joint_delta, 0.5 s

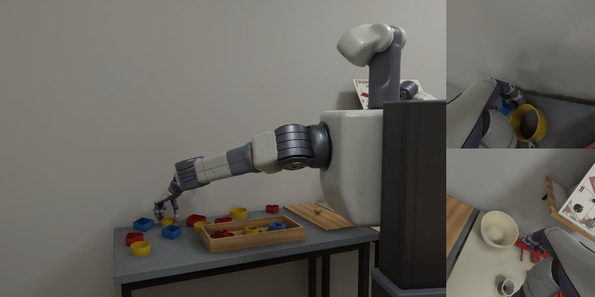R joints 76 54 -44 109 -115 99 -139, 556 -285 1141, 0 0 -100, 100 0 0, 96, tips 15 -12 123, 21 106 124, 4 106 125, -13 107 122, -28 104 102. L joints 62 53 -68 50 44 -60 67, 644 615 832, 0 0 -100, -51 -86 0, 60, tips 15 -8 125, 24 -81 125, 6 -83 125, -10 -40 66, -21 -39 60. Torso joints 687. Base. Camera -766 446 1281, 99 -5 -11, -6 -100 -3

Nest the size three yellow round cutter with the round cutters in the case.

L497496500494498505501480t500498500i500503500m500509500r500500500l499500500 B500500500
